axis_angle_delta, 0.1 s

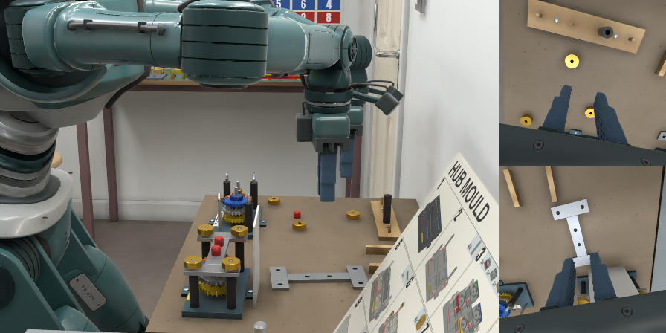R 428 -189 151, 0 0 -100, -5 -100 0, 20. L 509 65 108, 0 0 -100, -15 -99 0, 30. Base. Camera 248 -1188 485, 6 96 -28, 100 -7 -1

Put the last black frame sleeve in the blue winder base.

right position: 0.0 0.0 0.0; rotation: 0.84 0.55 0.01 0.1
left position: 4.7 -1.7 -0.7; rotation: 0.14 -0.99 -0.02 0.5
base: 0.0 0.0 0.0
